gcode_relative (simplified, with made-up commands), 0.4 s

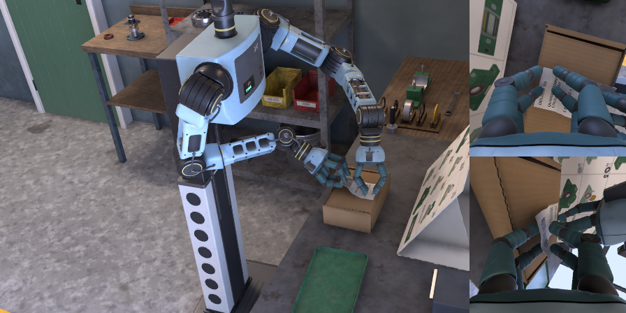R 396 -21 103, 86 -6 -51, 51 -4 86, 11, tips 18 -18 129, 19 9 127, -19 11 127, -19 -13 128. L 482 -42 94, 10 -40 -91, -98 -17 -3, 14, tips 18 15 131, 19 -15 131, -19 -15 131, -19 14 131. Base. Camera 762 -1393 1160, -39 74 -55, 91 39 -13

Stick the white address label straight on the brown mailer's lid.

T1 G91 G1 X-0.7 Y0.6 Z0.3 A0.0 B0.0 C0.0 S5.9
T1 M100 (thumb) -0.1 -1.1 2.2
T1 M100 (index) 0.0 5.1 4.4
T1 M100 (middle) 0.0 5.9 4.2
T1 M100 (ring) 0.0 -7.3 5.0
T2 M100 (middle) 0.0 -1.0 0.4
